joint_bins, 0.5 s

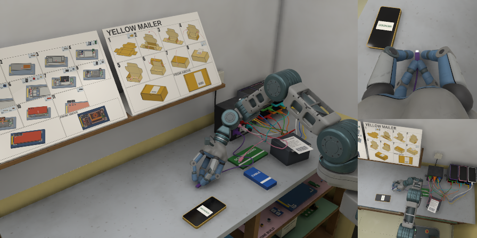R joints 62 33 60 86 -55 33 62, 342 -539 19, 70 11 -71, -37 -78 -50, 16, tips 0 -26 157, 26 0 157, 0 9 156, -9 0 156. Torso joints 578. Base. Camera 1098 218 854, -57 -67 -47, -76 66 -1

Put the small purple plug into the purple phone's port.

128 129 122 131 126 130 131 25 128 128 128 128 128 128 128 130 129 126 127 129 128 128 128 128
